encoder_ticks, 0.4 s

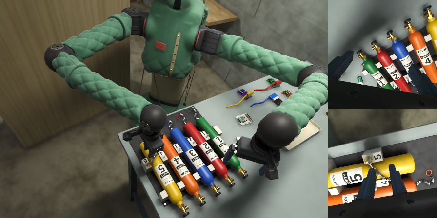R joints 96 16 -87 87 95 -95 -65, 806 104 96, 1 0 -100, -69 -72 -1, 27. L joints 113 55 -98 88 103 -101 34, 826 426 222, 0 0 -100, 0 -100 0, 110. Torso joints 455. Camera 1208 184 832, -65 -8 -76, -26 96 12
3143,2233,1062,3036,3126,969,1307,27,3337,2669,933,3049,3215,897,2432,110,455

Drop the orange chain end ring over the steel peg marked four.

3138,2297,1069,3208,3142,972,1396,27,3336,2669,933,3048,3215,898,2431,110,456
